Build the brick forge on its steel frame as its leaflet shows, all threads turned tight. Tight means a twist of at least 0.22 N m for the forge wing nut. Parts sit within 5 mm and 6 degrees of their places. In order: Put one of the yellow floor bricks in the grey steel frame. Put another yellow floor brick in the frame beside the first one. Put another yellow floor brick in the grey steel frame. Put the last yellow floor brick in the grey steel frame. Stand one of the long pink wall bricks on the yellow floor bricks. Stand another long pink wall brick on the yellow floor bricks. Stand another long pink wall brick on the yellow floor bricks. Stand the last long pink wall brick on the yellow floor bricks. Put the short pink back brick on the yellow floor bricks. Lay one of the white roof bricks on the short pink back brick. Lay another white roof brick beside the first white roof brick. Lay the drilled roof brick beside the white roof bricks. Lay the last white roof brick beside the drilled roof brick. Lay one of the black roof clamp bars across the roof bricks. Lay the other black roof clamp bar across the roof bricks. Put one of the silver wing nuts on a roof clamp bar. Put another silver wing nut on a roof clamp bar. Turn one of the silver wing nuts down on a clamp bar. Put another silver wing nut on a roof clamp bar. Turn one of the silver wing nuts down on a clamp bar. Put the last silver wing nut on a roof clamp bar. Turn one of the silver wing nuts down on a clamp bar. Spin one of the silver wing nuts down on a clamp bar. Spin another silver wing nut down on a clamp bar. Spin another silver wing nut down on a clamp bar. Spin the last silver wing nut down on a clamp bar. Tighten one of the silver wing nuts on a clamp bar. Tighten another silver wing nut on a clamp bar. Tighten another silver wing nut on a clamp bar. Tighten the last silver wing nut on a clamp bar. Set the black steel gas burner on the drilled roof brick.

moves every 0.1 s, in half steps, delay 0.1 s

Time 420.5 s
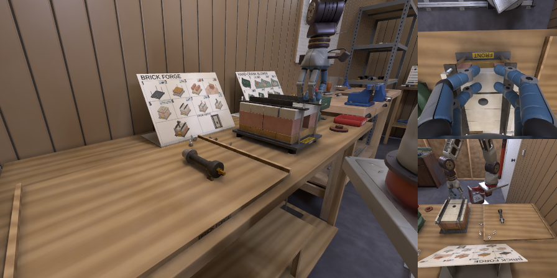C520 R591523414499600500425499434024t519480646i518520646m482520646r482481646e585394345

R529538486
R511540494
R498530502
R495514507
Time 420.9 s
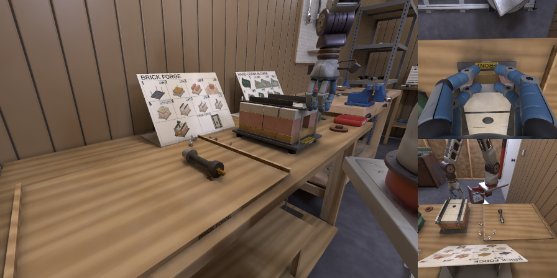C520 R594531412499600500425499434024t519480646i518520646m482520646r482481646e587397350

R492506511
R490500511
hold
hold
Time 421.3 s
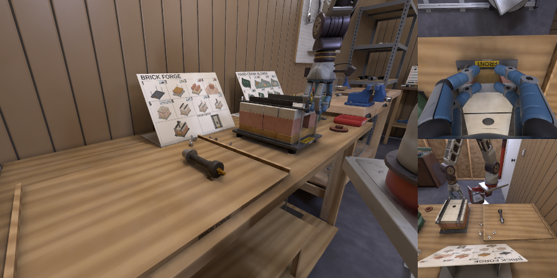C520 R593532414500600500425499434024t519480646i518520646m482520646r482480646e587397351

R500500502502500500500
hold
Rr500499500
Rt500501500i500499500m500499500r500501500
R500498498t500503499i500496499m500495499r500505499
R503494496t500508497i500489496m500488496r500512496
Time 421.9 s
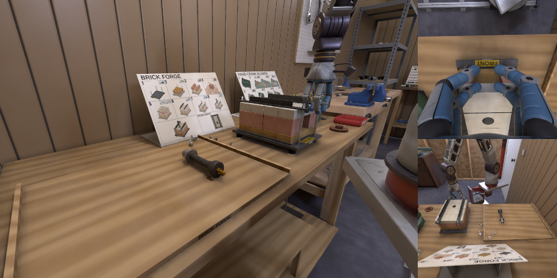C520 R593532414499600500425500434023t519481646i518520646m482520646r482481646e587397351

R503484496t500500501i500500501m500500501r500500501
R502474498m500504501r500496501
R496460501t500496502m500506502
R483450503500502500500
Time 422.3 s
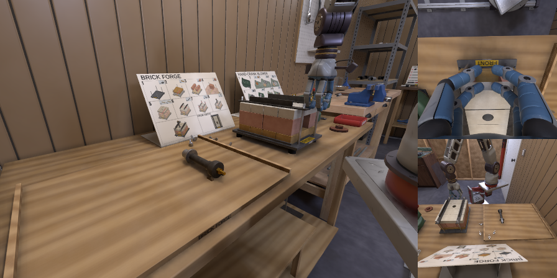C520 R593527414499600500425500434020t519482647i518518647m482517646r482483646e586395347

R453450503500506500500i500501500
R425460502498508500500
R407476501498510500500
R400490502500512500500
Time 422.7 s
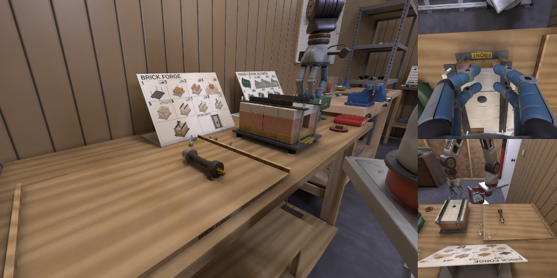C520 R581517414500600500422500437022t519481647i518519647m482518647r482481646e580392342

R399498500500512502500
R399504500500512502500
R400514502500512500500
R402526502500512500500
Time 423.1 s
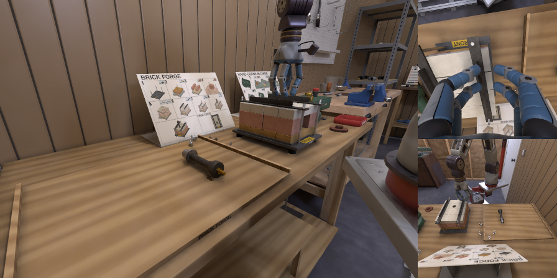C520 R559517414500600500417500445022t519481647i518519647m482519647r482481646e571394343

R405536501500512502500
R407542499500512502500
R409546499500512502500
R411546502502512502500
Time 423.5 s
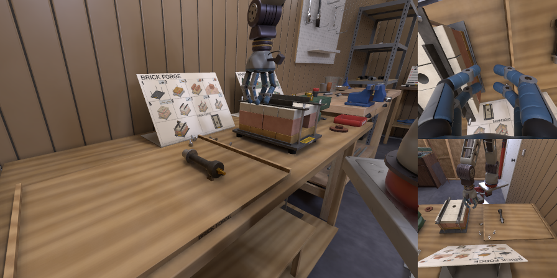C520 R538526414500600500412500453022t519481647i518519647m482519647r482481646e560399350

R409546501502510500500
R409546501500510500500
R409546501500512502500
R409546501500512502500
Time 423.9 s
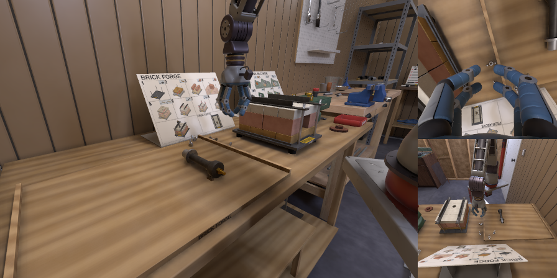C520 R518536415500600500408500461022t519481647i518519647m482519647r482481646e548407356

R409546501500510500500
R409546501500510500500
R411546500502512502500
R415544500502512502500
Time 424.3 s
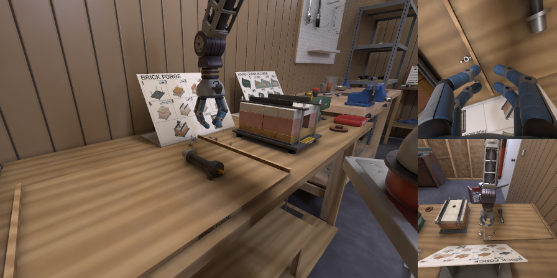C520 R497546415501600499405500469022t519481647i518519647m482519647r482481646e535417360

R431534501500508502500
R451524500500506500500
R476512500
hold
